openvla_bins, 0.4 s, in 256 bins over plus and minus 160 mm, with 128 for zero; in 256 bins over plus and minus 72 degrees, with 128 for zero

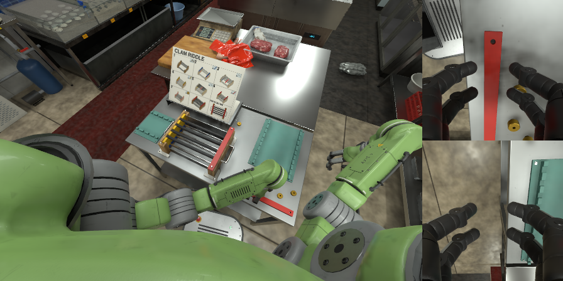R 533 113 651, 0 50 86, -89 -39 23, 36, tips 19 -26 146, 18 26 147, -18 25 146, -18 -25 147. L 194 233 717, 0 50 87, 45 -78 45, 38, tips 18 27 147, 18 -27 147, -18 -27 147, -18 27 147. Base. Head 13 60. Camera 787, 0 -50 -87

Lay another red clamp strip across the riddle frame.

128 128 128 128 128 128 73 128 128 128 128 128 128 128 128 128 128 128 128 128 130 128 128 128 128 76 128 128 128 128 128 128 128 128 128 128 128 128 128 128 128 128 128
